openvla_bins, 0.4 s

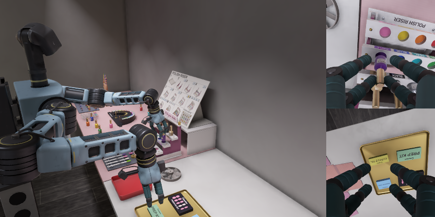R -31 287 742, 13 92 36, -25 -32 91, 28, tips 19 -22 131, 19 22 131, -19 22 131, -19 -22 131. L -14 130 1252, 22 85 47, -63 -25 74, 26, tips 18 21 131, 19 -21 131, -19 -13 132, -19 12 131. Base. Camera 1458, -1 -94 -33

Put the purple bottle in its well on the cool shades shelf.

128 128 128 128 128 128 63 128 128 128 128 128 128 128 128 128 128 128 128 128 135 131 128 126 128 59 128 128 128 128 128 128 128 128 128 128 128 128 128 128 128
